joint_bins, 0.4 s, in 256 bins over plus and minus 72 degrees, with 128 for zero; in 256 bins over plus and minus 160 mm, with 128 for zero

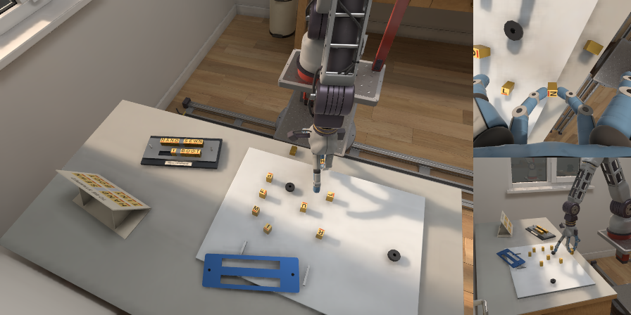R joints -12 24 130 0 26 168, 688 87 62, -1 0 -100, -91 -41 1, 126, tips 18 -98 131, 18 104 128, -18 15 149, -18 -15 149. Torso joints 386. Camera 1184 108 758, -50 -29 -82, -39 92 -8

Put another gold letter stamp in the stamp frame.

140 132 112 128 140 117 255 128 128 128 128 128 128 128 128 128 128 128 128 128
